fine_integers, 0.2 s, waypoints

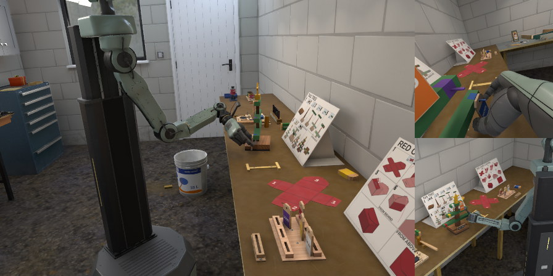R 381 511 73, 62 42 -66, 56 -83 -1, 32, tips 19 21 149, 20 91 150, 8 53 81, -13 51 72. Base. Camera 1334 -640 601, -71 63 -32, 68 73 -6
38121,51084,7267,-25449,-7768,-11380,3181,1948,2119,14875,1988,9074,14997,792,5347,8099,-1335,5059,7188,0,0,0

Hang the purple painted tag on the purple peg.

37897,50926,7402,-25450,-7769,-11380,3281,1961,2029,14876,1991,9140,14994,791,5296,8731,-1335,4910,7773,-22,-1,0
